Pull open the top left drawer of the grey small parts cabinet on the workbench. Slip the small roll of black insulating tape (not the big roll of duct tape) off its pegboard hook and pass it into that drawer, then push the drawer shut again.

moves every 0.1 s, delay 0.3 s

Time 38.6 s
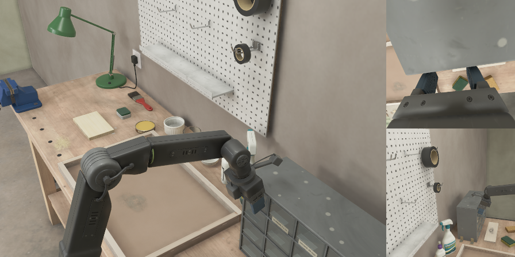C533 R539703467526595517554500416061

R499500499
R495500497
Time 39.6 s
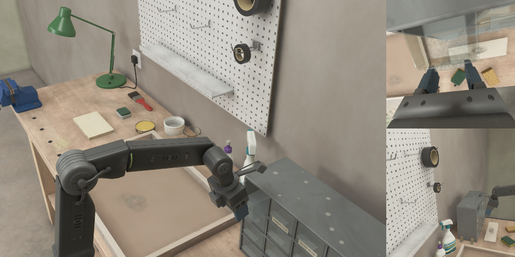C533 R525703458526595517554500416055

R486501491
R493501496
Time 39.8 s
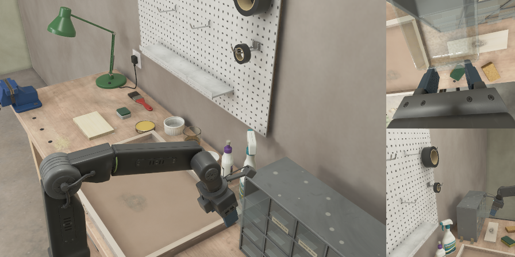C533 R518703454526595517554500416055

hold
hold
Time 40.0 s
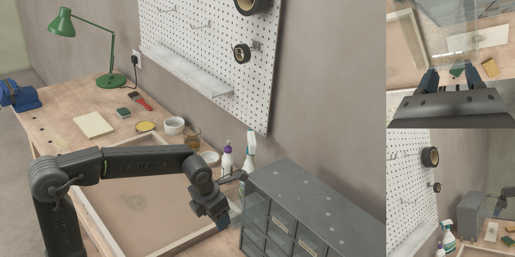C533 R514703451526595517554500416055

hold
R500501501500500500510
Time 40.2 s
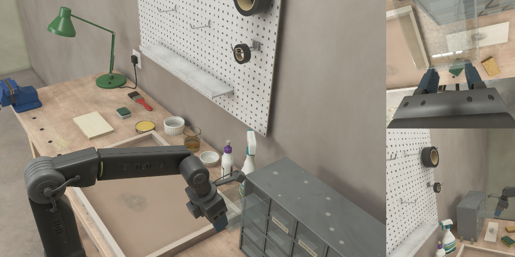C533 R513703450526595517554500416055

R500501501500500500508
hold
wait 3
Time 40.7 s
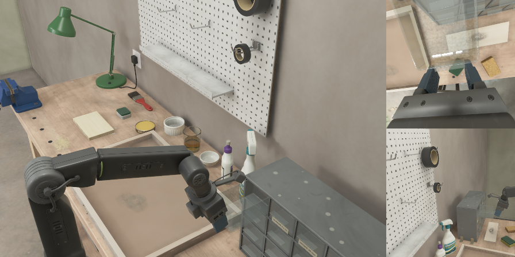C533 R513703450526595517554500416055

R499495499
R498488498
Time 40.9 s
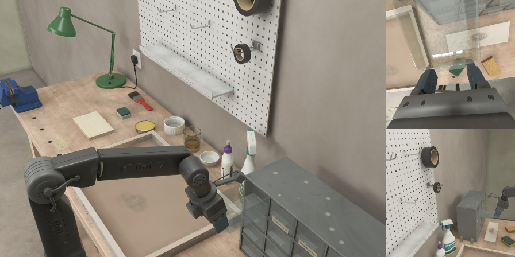C533 R513703451526595517554500416063

R498477499501500498500
R499465501504500494503
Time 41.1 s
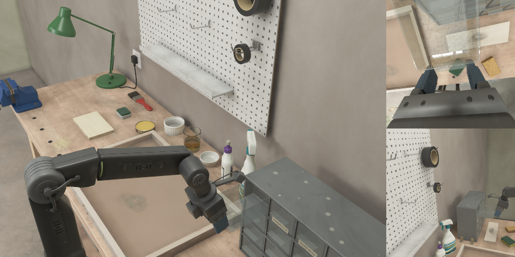C533 R513703451526595517554500416063

R501459510507500489505
R503460525509500486500
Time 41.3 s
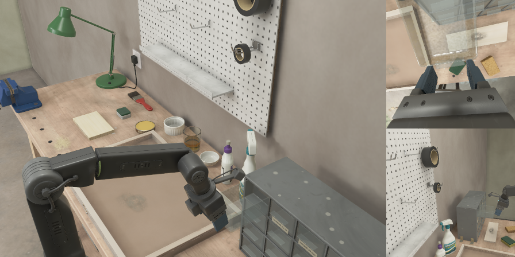C533 R512699450527595517554500416063

R505464539510500486507
R505469547510500486500
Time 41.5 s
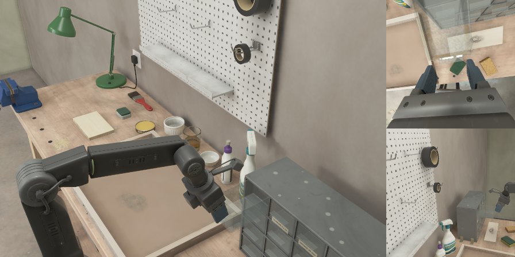C533 R512691451532592520554500416063

R505473550510500486500
R504474551510500486500
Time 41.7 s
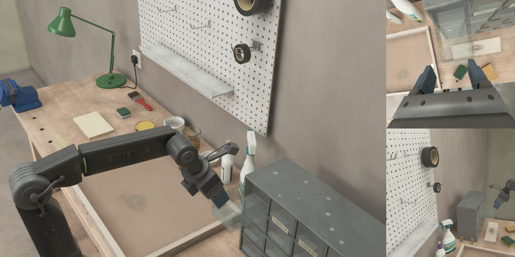C533 R513683457542587526554500416070

R504474552509500486504
R505473552509500485500
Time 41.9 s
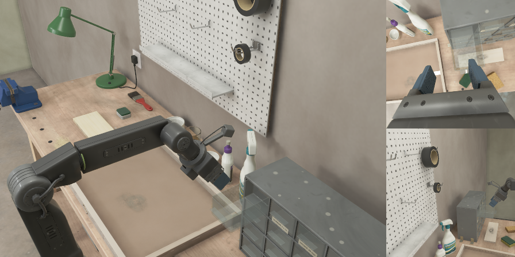C533 R514676468551580532554500416070

R505473551510500485500
R505473551510499486500
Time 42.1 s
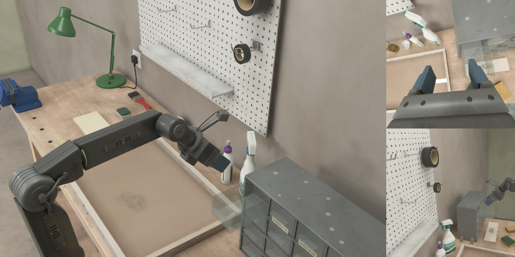C533 R516671479559572537553500415074

R504473551510499486505
R504473551510500485500
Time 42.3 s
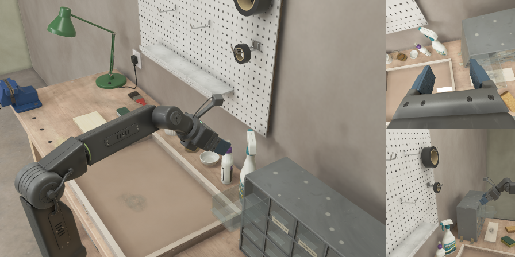C533 R517665490566563541553499415074

R504473551509500485500
R504473551509500486500
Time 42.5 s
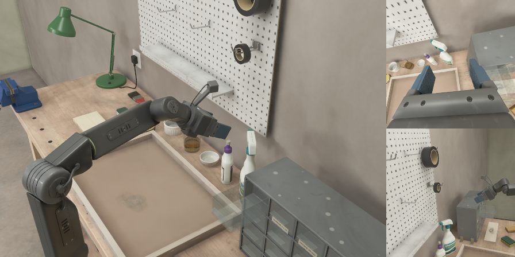C533 R518659501572552546554500416078

R504473550510500486504
R504473550510499485500
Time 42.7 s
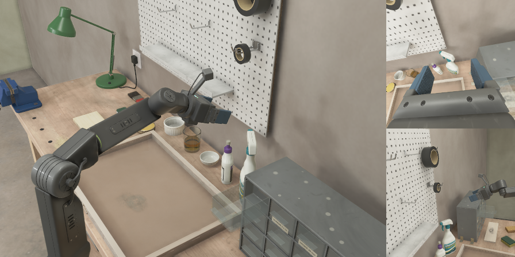C533 R519653512577541549554500416079

R506473550510499485503
R510474549510500485500
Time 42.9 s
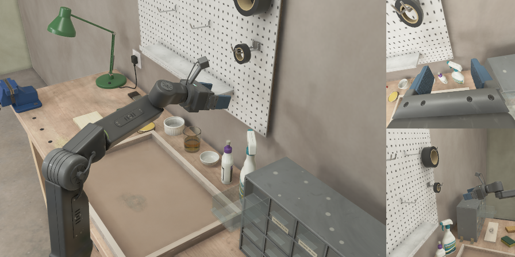C533 R520647523581530551553500415083

R518477546510500485500
R527482540509500485500
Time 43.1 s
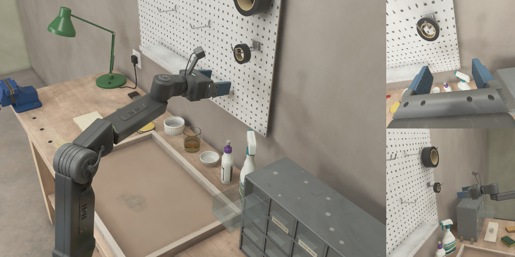C533 R521641533583517553554500416086

R529488530508500487500
R523493518506500491500
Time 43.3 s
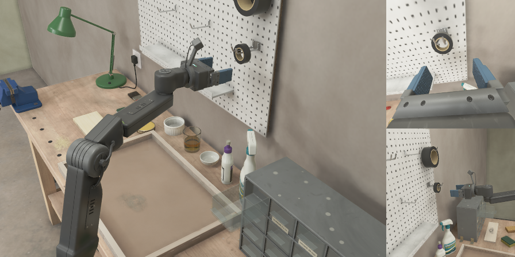C533 R523636544584504554554500416086

R515497508503500495500
R507499502
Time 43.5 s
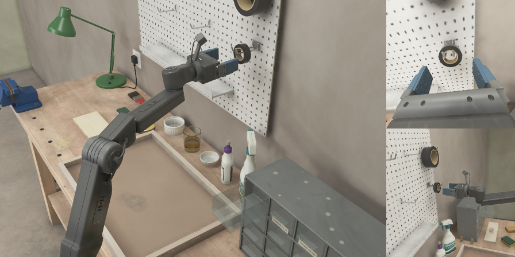C533 R529632552584492554554500416086

hold
hold
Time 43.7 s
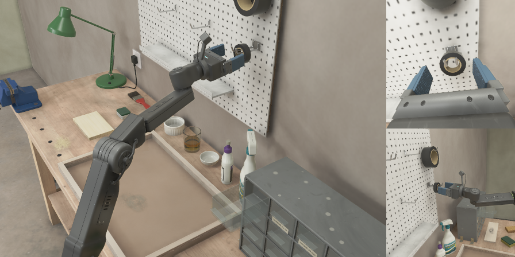C533 R533631555583485554554500416086

hold
R504500502500500500495
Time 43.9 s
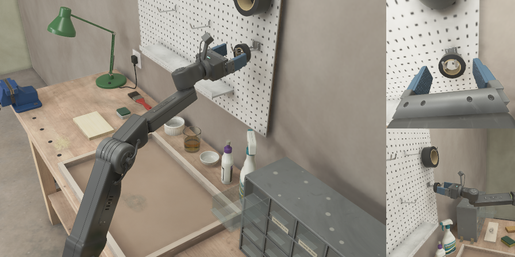C533 R534631555583484554554500416086

R507500504500500500486
R510501506
R512500506500500500482
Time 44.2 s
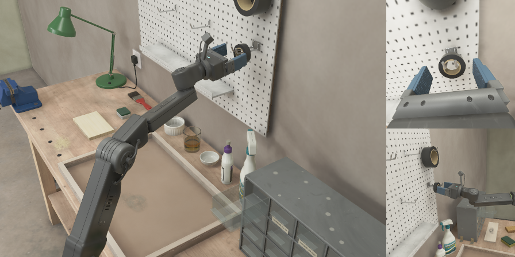C533 R534631555583484554554500416086

R511501506
R508500504
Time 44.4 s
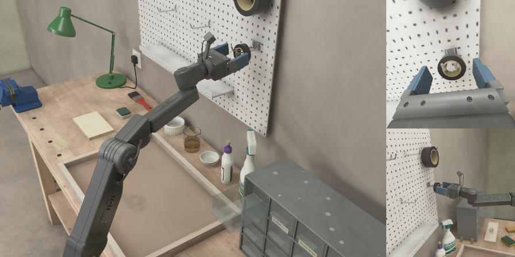C533 R536631557583484554554500416084

R504500502
hold
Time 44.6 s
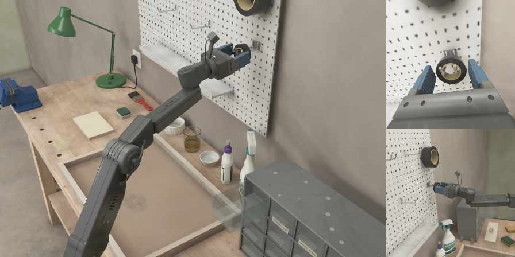C533 R539631558583485554554500416068

hold
R500499500501500500486
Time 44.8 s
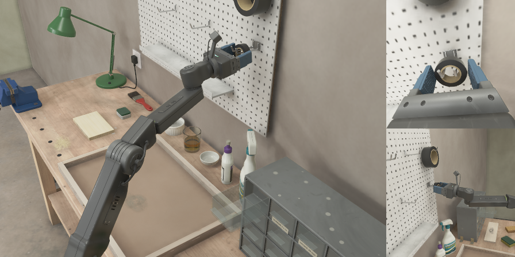C533 R540631559583485554554500416068

hold
hold
hold
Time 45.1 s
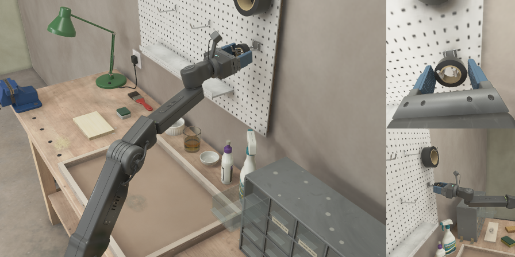C533 R540631559583484554554500416068

hold
hold
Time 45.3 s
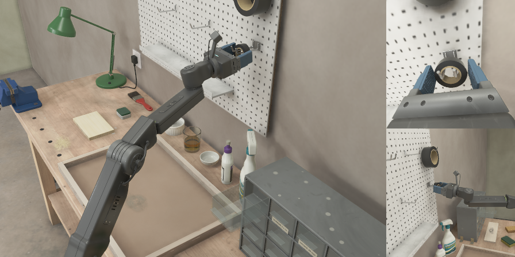C533 R540631559583484553554500416068

hold
hold
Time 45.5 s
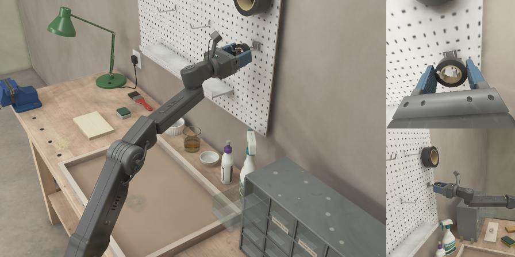C533 R540631559583484553554500416061

R500499500499501501500
R498496500498501502500
R495494498497500505500
R493494496496500507500
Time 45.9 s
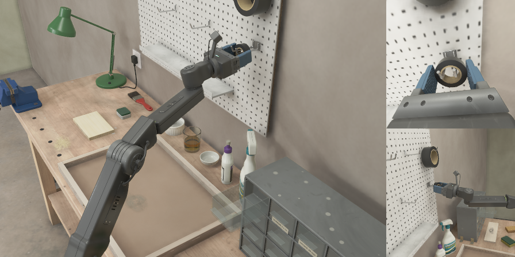C533 R540631559583484553554500416061

R492493494495500508500
R491494494494500508500
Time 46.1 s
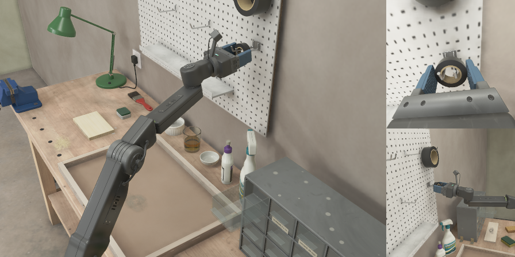C533 R540630559584486553553500415061

R490496494494500508500
R489497494495500507500
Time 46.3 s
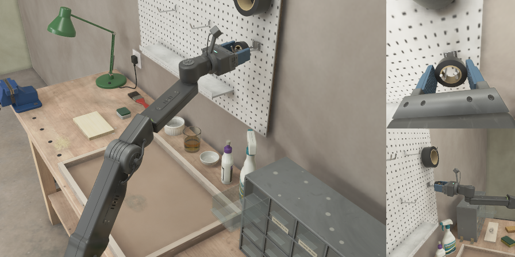C533 R539629558584492553554500416061

R488495492497500505500
R486492491498500503500
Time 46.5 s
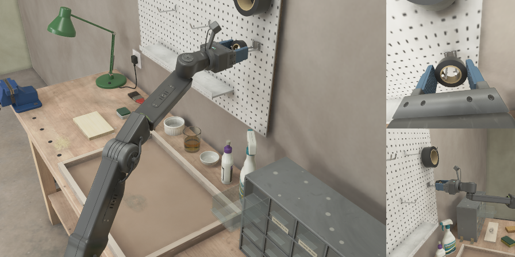C533 R537627556584499554554500416061

R484491490
R483491488500501501500
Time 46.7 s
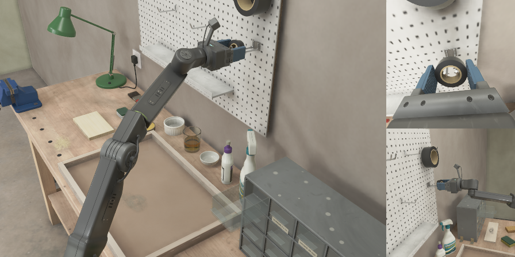C533 R534627555584506554554500416061

R480494482501505505500
R478500477502510510500
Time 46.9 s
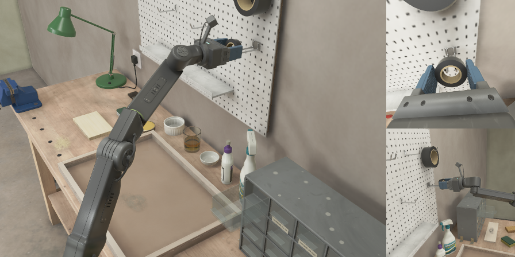C533 R531625553584508554554500416061

R483507472503513513500
R490513469503513514500
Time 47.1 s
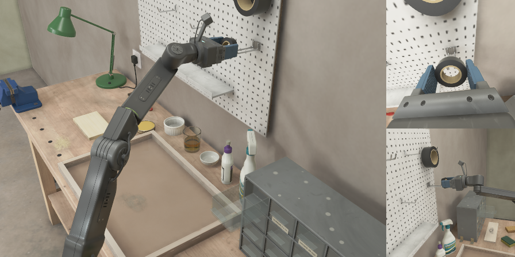C533 R528623551584509553553500415061

R498518466503513515500
R504522465503514515500
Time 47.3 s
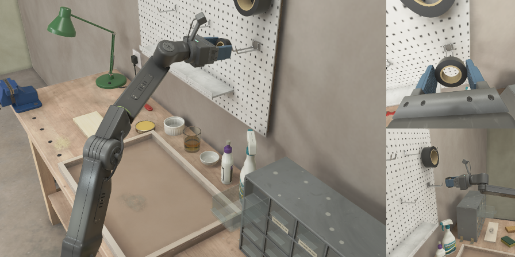C533 R523623546587514547547505412061

R508524463502514514500
R508524463502514514500
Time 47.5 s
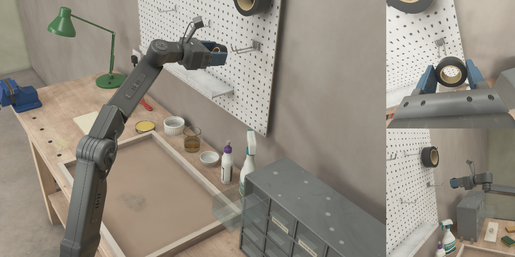C533 R520626539589522539537512408061

R507524463503514514500
R507524463503514514500
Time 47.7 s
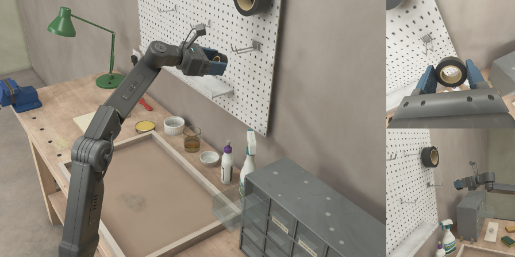C533 R521630532590531531526518405061

R507523463502513514500
R507523464502513514500
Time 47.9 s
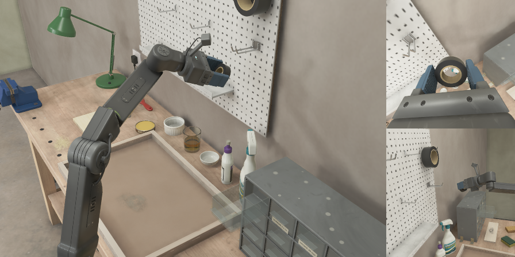C533 R522635524589540522515522403061

R506524464503514514500
R506524464503514514500
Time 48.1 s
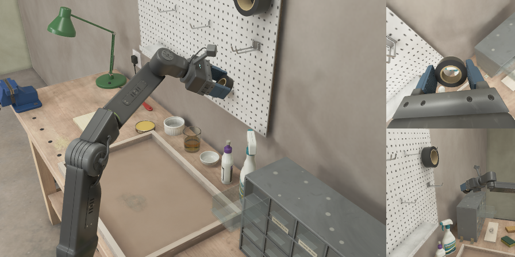C533 R524641516586548514502525403061

R506524464503513514500
R506523464503513514500
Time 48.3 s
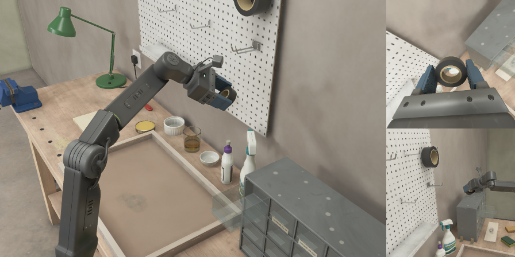C533 R525645508582557507490526404061

R506523464502514514500
R506523464502514514500
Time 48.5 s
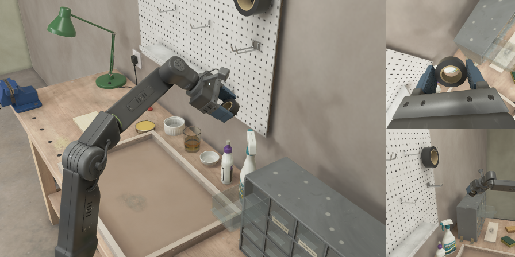C533 R526651500576565500477527406061

R505523465503513514500
R505523465503513514500
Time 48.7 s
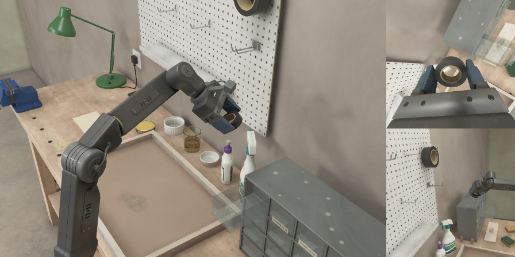C533 R528656492569572495466527410061

R505523465502514514500
R505524466502514514500
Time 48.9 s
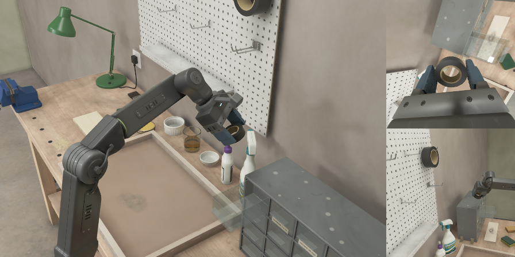C533 R529661484560579490454524415061

R504525470503514514500
R503528475503513514500
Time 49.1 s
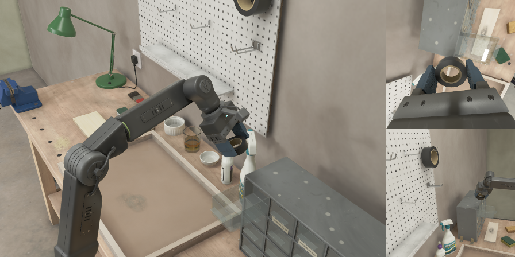C533 R530666477550585487444521420061

R501530482503513514500
R500530489502512512500
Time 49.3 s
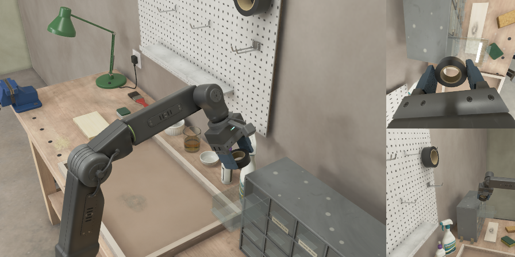C533 R531671469539590484434516427061

R499524494501509509500
R499517498501505506500
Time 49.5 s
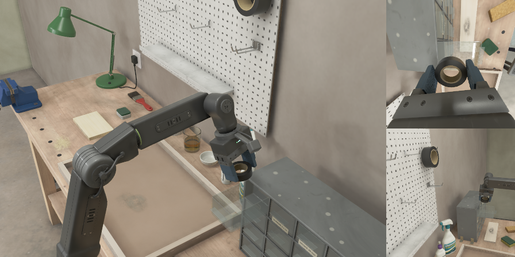C533 R531677464528594483425510434061

R499508500501502503500
R500502500500501501500
